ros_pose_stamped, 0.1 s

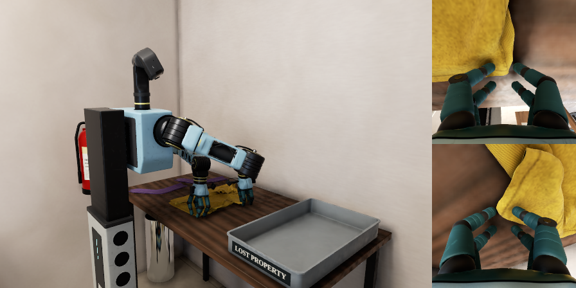R 509 -143 20, 16 6 -98, 48 87 13, 25, tips 18 -21 131, 19 21 131, -19 21 131, -19 -21 131. L 244 -110 21, -14 -7 -99, 1 -100 7, 28, tips 19 22 131, 19 -22 131, -19 -22 131, -19 22 131. Base. Camera -483 -1104 562, 63 75 -18, 77 -64 0
right_pose: {position: {x: 0.5095, y: -0.1435, z: 0.0204}, orientation: {x: 0.253, y: 0.964, z: 0.050, w: 0.072}}
right_gripper: {position: 0.0253}
right_thumb: {thumb_x: 0.0184, thumb_y: -0.0206, thumb_z: 0.1313}
right_index: {index_x: 0.0186, index_y: 0.0209, index_z: 0.1315}
right_middle: {middle_x: -0.0186, middle_y: 0.0205, middle_z: 0.1311}
right_ring: {ring_x: -0.0186, ring_y: -0.0208, ring_z: 0.1313}
left_pose: {position: {x: 0.2440, y: -0.1100, z: 0.0205}, orientation: {x: 0.997, y: 0.003, z: -0.070, w: 0.035}}
left_gripper: {position: 0.0279}
left_thumb: {thumb_x: 0.0186, thumb_y: 0.0220, thumb_z: 0.1314}
left_index: {index_x: 0.0186, index_y: -0.0222, index_z: 0.1309}
left_middle: {middle_x: -0.0186, middle_y: -0.0220, middle_z: 0.1312}
left_ring: {ring_x: -0.0186, ring_y: 0.0219, ring_z: 0.1313}
base: {forward: 0.0000, left: 0.0000, turn_left: 0.000}

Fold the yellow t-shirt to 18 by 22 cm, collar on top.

right_pose: {position: {x: 0.5093, y: -0.1433, z: 0.0207}, orientation: {x: 0.253, y: 0.963, z: 0.050, w: 0.073}}
right_gripper: {position: 0.0249}
right_thumb: {thumb_x: 0.0184, thumb_y: -0.0189, thumb_z: 0.1313}
right_index: {index_x: 0.0186, index_y: 0.0180, index_z: 0.1315}
right_middle: {middle_x: -0.0186, middle_y: 0.0182, middle_z: 0.1312}
right_ring: {ring_x: -0.0186, ring_y: -0.0184, ring_z: 0.1313}
left_pose: {position: {x: 0.2440, y: -0.1096, z: 0.0200}, orientation: {x: 0.997, y: 0.003, z: -0.071, w: 0.036}}
left_gripper: {position: 0.0264}
left_thumb: {thumb_x: 0.0186, thumb_y: 0.0190, thumb_z: 0.1313}
left_index: {index_x: 0.0186, index_y: -0.0195, index_z: 0.1315}
left_middle: {middle_x: -0.0186, middle_y: -0.0195, middle_z: 0.1312}
left_ring: {ring_x: -0.0186, ring_y: 0.0193, ring_z: 0.1313}
base: {forward: 0.0000, left: -0.0001, turn_left: 0.000}
